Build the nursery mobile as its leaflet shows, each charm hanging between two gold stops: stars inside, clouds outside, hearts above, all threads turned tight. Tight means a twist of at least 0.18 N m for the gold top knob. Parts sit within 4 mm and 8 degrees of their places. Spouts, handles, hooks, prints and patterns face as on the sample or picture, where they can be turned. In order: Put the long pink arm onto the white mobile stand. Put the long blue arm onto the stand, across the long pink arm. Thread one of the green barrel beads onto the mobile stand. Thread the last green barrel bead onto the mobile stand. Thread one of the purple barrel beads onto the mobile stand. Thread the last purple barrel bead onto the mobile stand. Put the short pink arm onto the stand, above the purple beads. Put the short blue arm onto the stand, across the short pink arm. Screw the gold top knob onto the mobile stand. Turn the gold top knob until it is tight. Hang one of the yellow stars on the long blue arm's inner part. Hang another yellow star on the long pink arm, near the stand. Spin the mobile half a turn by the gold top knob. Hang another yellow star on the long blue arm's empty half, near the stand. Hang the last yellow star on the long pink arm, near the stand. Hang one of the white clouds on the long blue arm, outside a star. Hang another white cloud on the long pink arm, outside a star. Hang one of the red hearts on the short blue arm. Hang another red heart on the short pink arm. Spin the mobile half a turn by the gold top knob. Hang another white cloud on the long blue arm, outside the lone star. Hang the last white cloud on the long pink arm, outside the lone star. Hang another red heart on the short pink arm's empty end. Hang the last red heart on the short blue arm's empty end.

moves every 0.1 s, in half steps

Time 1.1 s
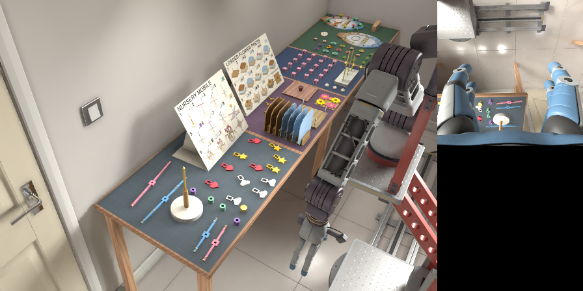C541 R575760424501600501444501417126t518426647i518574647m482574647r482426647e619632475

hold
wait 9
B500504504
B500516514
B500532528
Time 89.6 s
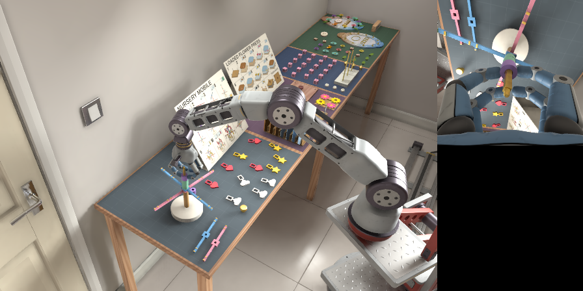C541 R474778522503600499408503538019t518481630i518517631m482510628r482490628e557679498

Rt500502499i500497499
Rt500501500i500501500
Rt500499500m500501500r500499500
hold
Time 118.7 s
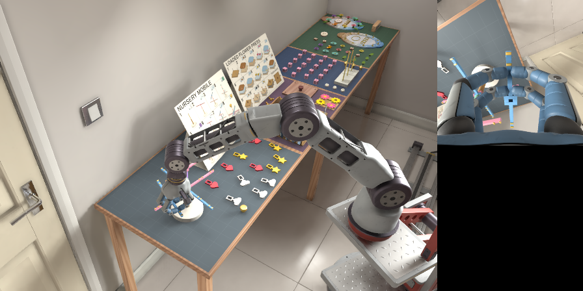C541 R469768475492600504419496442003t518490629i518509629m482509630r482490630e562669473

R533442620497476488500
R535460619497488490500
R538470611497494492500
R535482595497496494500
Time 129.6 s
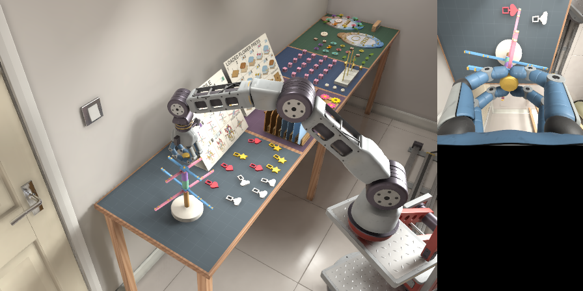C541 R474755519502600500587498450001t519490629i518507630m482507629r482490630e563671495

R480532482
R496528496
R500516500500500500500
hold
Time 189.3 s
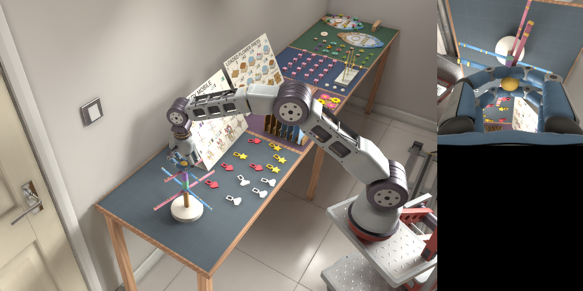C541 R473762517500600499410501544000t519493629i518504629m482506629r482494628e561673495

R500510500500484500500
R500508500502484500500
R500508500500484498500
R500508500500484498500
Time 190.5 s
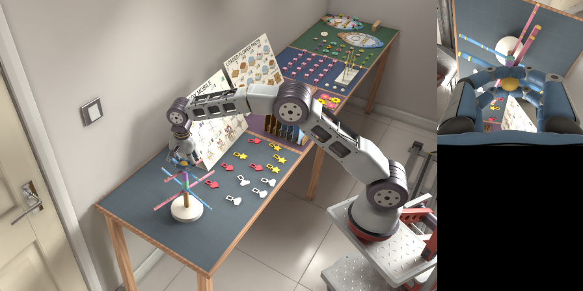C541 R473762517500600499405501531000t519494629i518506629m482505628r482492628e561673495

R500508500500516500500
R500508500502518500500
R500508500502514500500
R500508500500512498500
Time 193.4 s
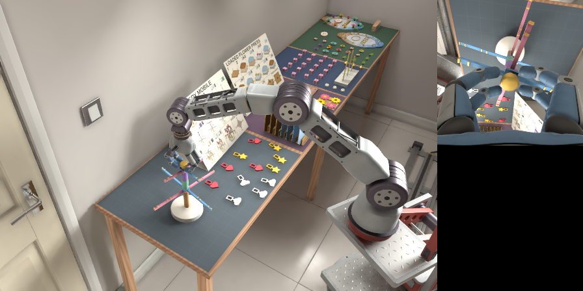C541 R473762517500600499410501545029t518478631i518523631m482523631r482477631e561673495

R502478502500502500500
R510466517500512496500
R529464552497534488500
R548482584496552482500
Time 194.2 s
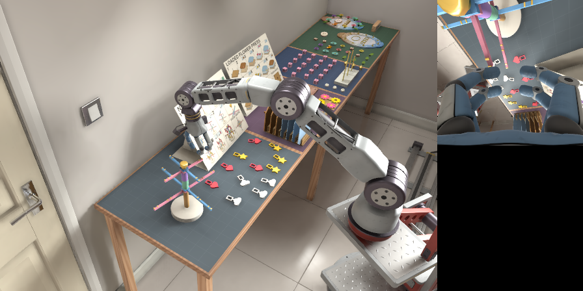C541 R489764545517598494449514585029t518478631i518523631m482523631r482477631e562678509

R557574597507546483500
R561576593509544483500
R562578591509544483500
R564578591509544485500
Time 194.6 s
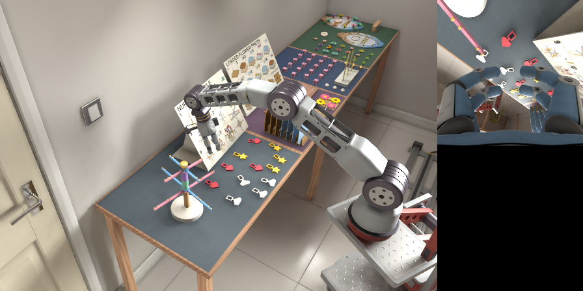C541 R501780564526596492480513597029t518478631i518523631m482523631r482477631e561688521

R566578588509544489500
R566580586509542491500
R566580586509542493500
R564582587510542497500
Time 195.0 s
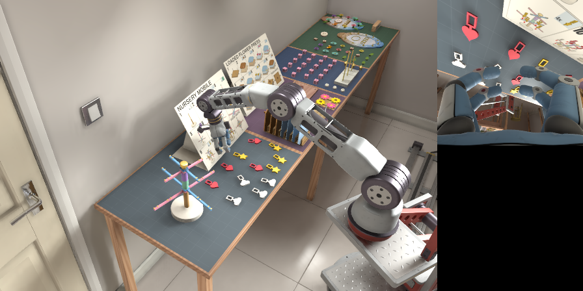C541 R513794579529595490507509599029t518478631i518523631m482523631r482477631e564698533

R564580587510542501500
R560578583510538503500
R553568572510534503500
R543554556508528503500
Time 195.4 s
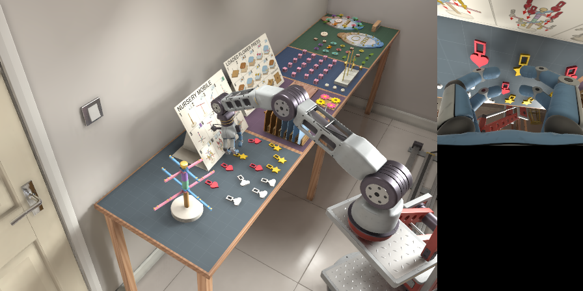C541 R525809596526596489534502594029t518478631i518523631m482523631r482477631e570706544

R532540541506520503500
R523526528504512504500
R509512513504506502500
R502502504
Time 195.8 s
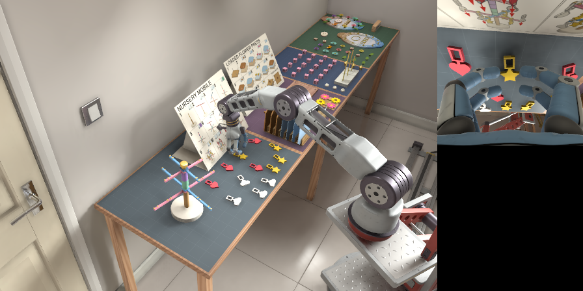C541 R530815602522597489543500590029t518478631i518523631m482523631r482477631e573709548

hold
hold
R500500500
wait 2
R504516498
R508532495498502500500
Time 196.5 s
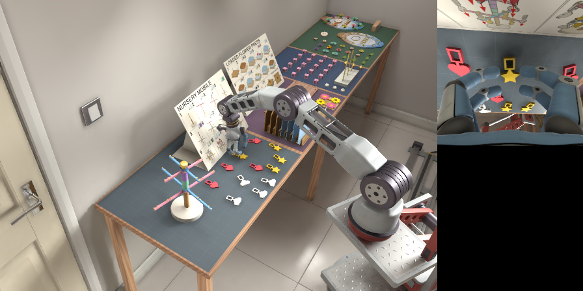C541 R530817602523597490543500590029t518478631i518523631m482523631r482477631e572709548

R510542495
R508536497
R504524498
hold
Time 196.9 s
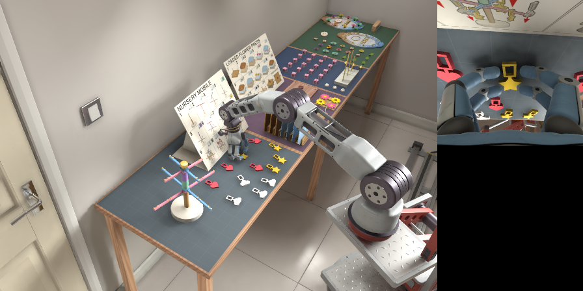C541 R531823601522597489544500590029t518478631i518523631m482523631r482477631e572713549

hold
hold
Rt500504500i500496500m500496500r500504500
Rt500505500i500495500m500495500r500505500
Rt500505500i500495500m500495500r500505500
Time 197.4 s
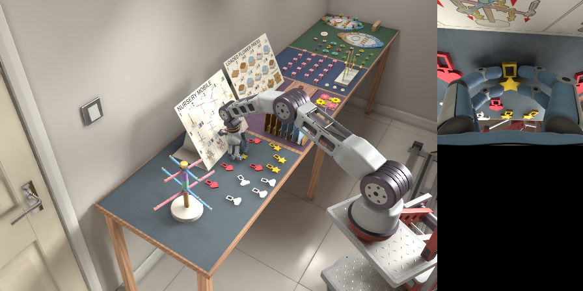C541 R531823601522597489544500590023t518481631i518520631m482520631r482480631e572713549

Ri500495500m500495500r500505500
Rt500502500i500495500m500495500r500505500
Rt500503500i500495500m500495500
Rt500500498i500497498m500498498r500502498
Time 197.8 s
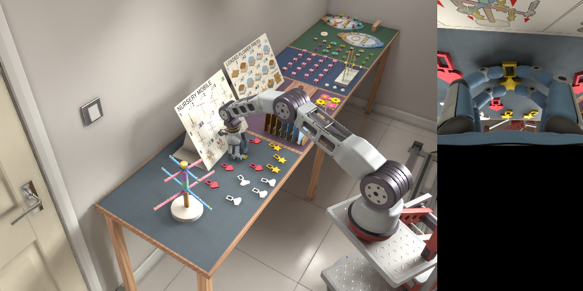C541 R531823601522597489544500590017t518483631i518516632m482514631r482485631e572713549

Rt500501497i500495496m500497497r500503497
R498488500
R492466501t500504499i500495498m500496499r500504499
R481448486497510510500
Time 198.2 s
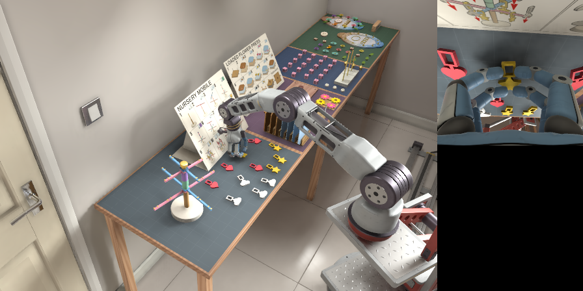C541 R530819601522597488544501590015t518483630i518515630m482511628r482489628e572711549

R468444455492524527500
R460448429491536539500r500502500
R450456414494544545500i500494498
R438468409500548548500
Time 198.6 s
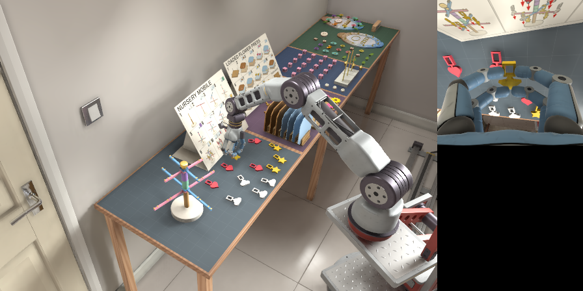C541 R520809587492598482563519575015t518484631i518515631m482509628r482491628e577693544

R425482406508550549500
R432494414520548542500
R453504426529548532500
R481506445532544519500
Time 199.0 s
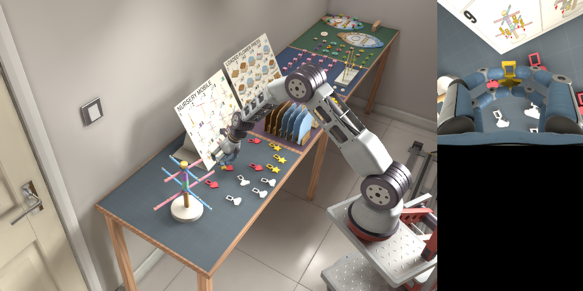C541 R508808571464593505579528555015t518483631i518515631m482509628r482492628e577677531

R505506463529534509500
R520504478524526502500
R528506481522520498500
R534504481522520494500
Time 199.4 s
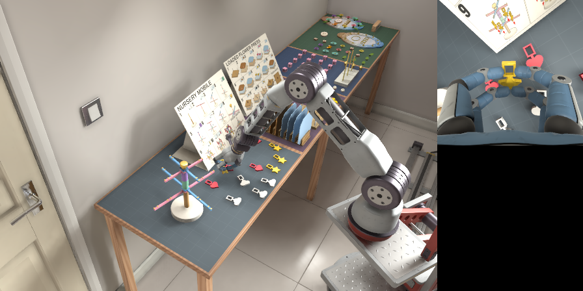C541 R512809567465590527587521544015t518483631i518515631m482509628r482492628e575672522

R542504478523520492500
R557502469529522485500
R576496455538524481500
R586484432548524476500
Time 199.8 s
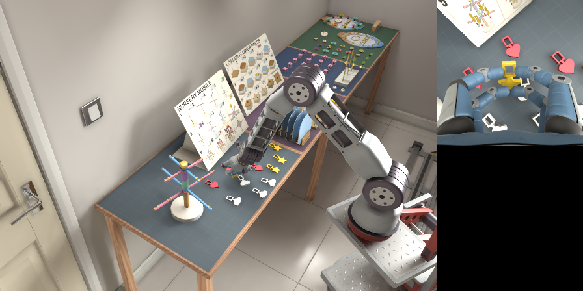C541 R525808560480583551595503532015t518483631i518515631m482509628r482492628e572669513

R582472408558518473500
R552462389560506479500
R509460377557492491500
R469468374549480504500
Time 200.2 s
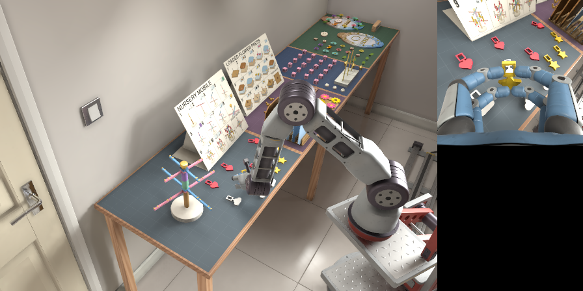C541 R534800539488558580594481528015t518483631i518515631m482509628r482492628e563670489

R441482375535474511500
R429492378524470518500
R429496376518468520500
R439496375514466521500
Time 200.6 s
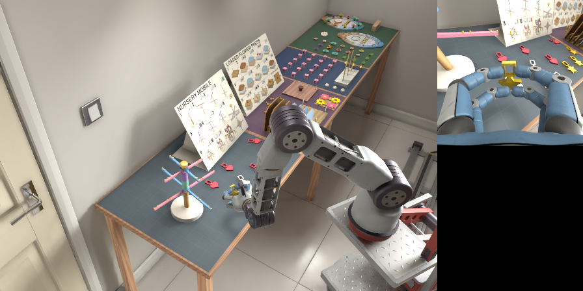C541 R520797515465541584589487544015t518483631i518515631m482509628r482492628e556676466

R446496372512466521500
R455498378510468521500
R464498385508472521500
R469498404504474520500
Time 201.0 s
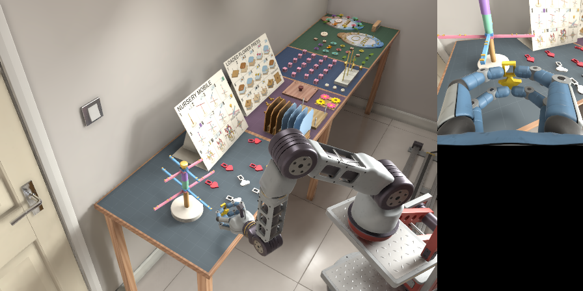C541 R511796490442529576579496561015t518483631i518515631m482509628r482492628e555683447

R471498424501478516500
R470498458501484510500
R473498494
R481500516
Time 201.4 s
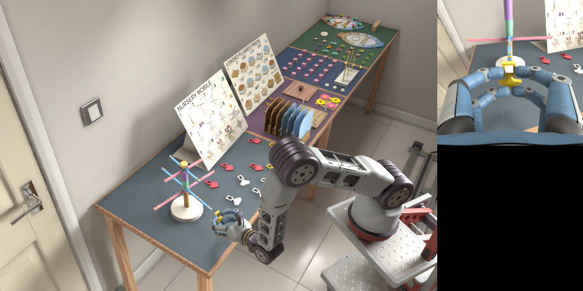C541 R505796484434525571573500568015t518483631i518515631m482509628r482492628e555685442

hold
hold
hold
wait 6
R491502509507498507500
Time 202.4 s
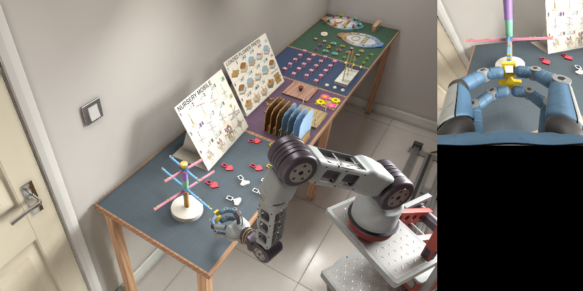C541 R504796485434525571573500568015t518483631i518515631m482509628r482492628e555685443

R482502518511498513500
R474504528509498511500
R471498533
R467498535
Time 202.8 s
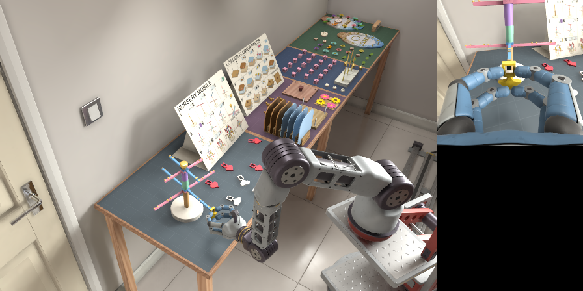C541 R500796489432517571572501569015t518483631i518515631m482509628r482492628e551690447

R467500535
R467500535
R467500535
R467500535
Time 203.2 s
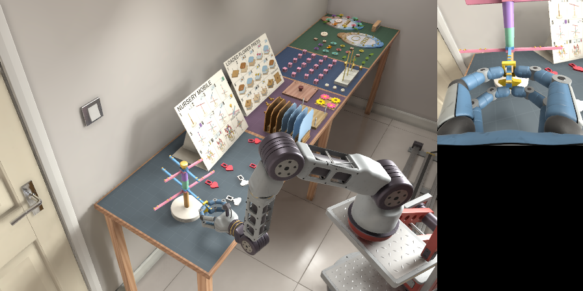C541 R493796496432517571572501569015t518483631i518515631m482509628r482492628e549691455

R469500535
R476500526
R483502518
R493504507
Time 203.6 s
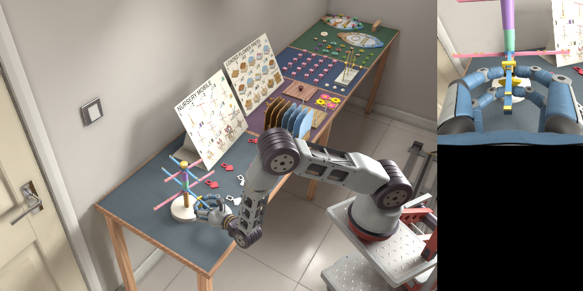C541 R488796502432517571572501569015t518483631i518515631m482509628r482492628e547692460

R498506502
R500508500
R500508500
R500504500
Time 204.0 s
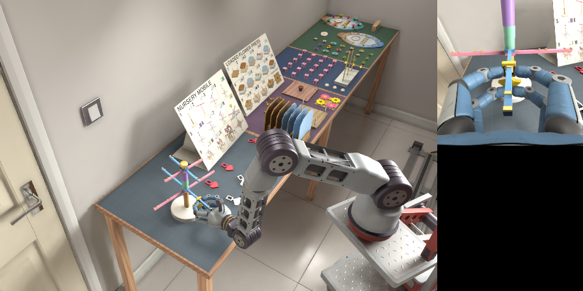C541 R487798502432517571572501569015t518483631i518515631m482509628r482492628e547693460

hold
hold
Rt500502499i500497499
Rt500501500i500499500
Rt500499500i500501500m500501500r500499500
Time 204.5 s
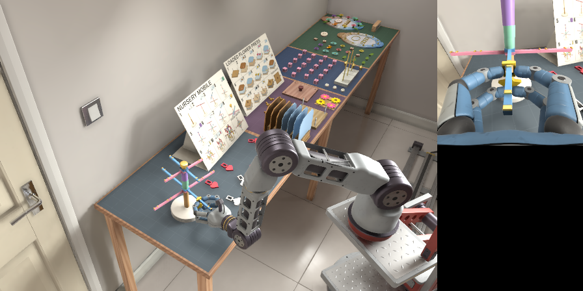C541 R487798502432517571572501569015t518484631i518515631m482509628r482492628e547693460

hold
Rt500498500i500502500m500502500r500498500
Rt500496500i500504500m500507501r500492501
Rt500494500i500507500m500511502r500488502
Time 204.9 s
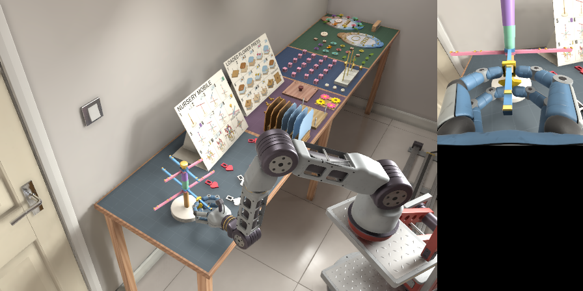C541 R487798502432517571572501569018t518482631i518516631m482511628r482490628e547693460

Rm500510502r500489502
Rt500498499m500507501
hold
hold
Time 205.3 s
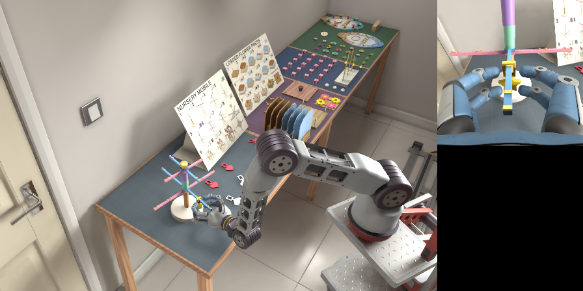C541 R487798502432517571572501569029t518477630i518522631m482522630r482478630e547693460

hold
R507500491
R524500476
R546500450
R566500428
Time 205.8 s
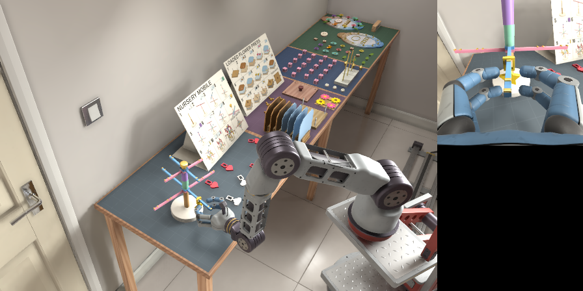C541 R492798498432517571572501569029t518477630i518522631m482522630r482478630e548693455

R582500430498500496500
R595504457493502485500
R601514503488504473500
R602528543482504461500
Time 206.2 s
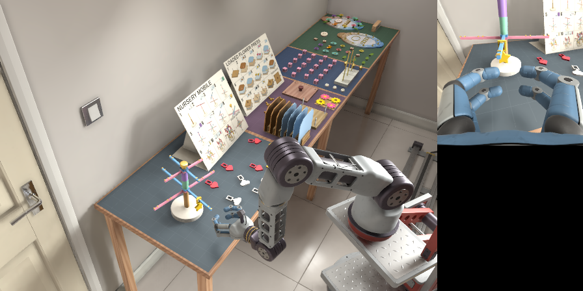C541 R508798488433524570572499569029t518477630i518522631m482522630r482478630e553687445

R599544573474506456500
R594554582464510455500
R568560588452514460500
R530560594441518467500
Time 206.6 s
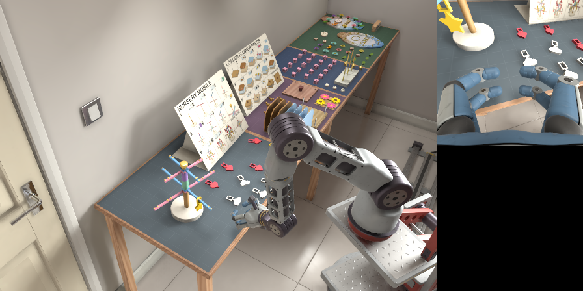C541 R528808502448555565574491567029t518477630i518522631m482522630r482478630e555678464

R495548605438522475500
R472528617440520485500
R465506628449518492500
R472490633459514496500
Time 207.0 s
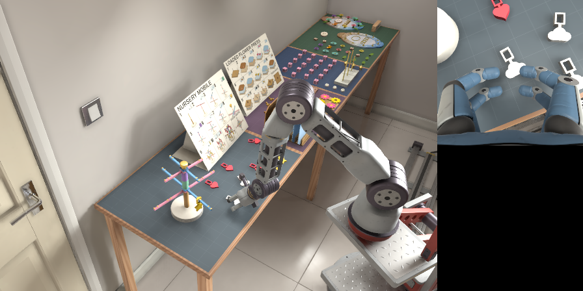C541 R526818526467586539583507555029t518477630i518522631m482522630r482478630e564670496

R483480620470510499500
R495478601478508500500
R501480584484506499500
R509482576488504497500
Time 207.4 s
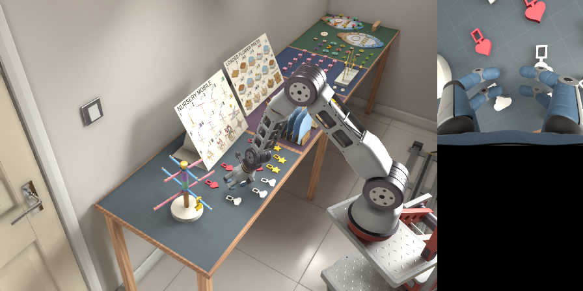C541 R524814547470592526586515548029t518477630i518522631m482522630r482478630e573668513

R515480575490502497500
R519480575490502497500
R525480578490502497500
R533480579490502495500
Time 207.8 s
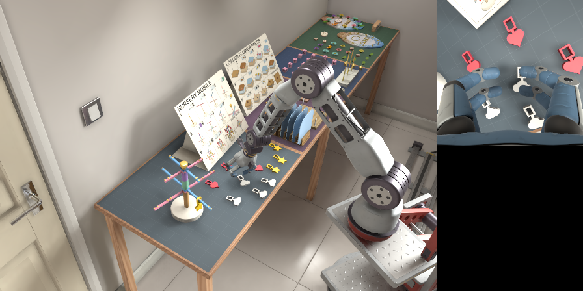C541 R527810562472594519587517546029t518477630i518522631m482522630r482478630e580667522

R544478584489502493500
R556478589489500489500
R573478596487498487500
R589480600486496483500
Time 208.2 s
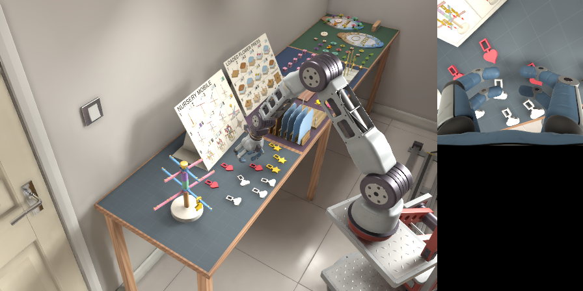C541 R536806578477597513588515544029t518477630i518522631m482522630r482478630e589667532

R605490595482490478500
R616508580479480470500
R616530558475472466500
R605546531473466464500
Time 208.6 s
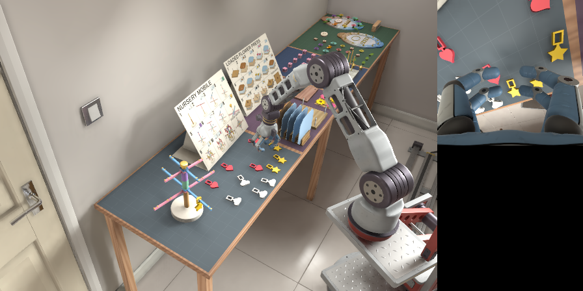C541 R558805595493600498586507551029t518477630i518522631m482522630r482478630e597674545

R584550515475468468500
R563538506480476476500
R538522503489484485500
R518510500
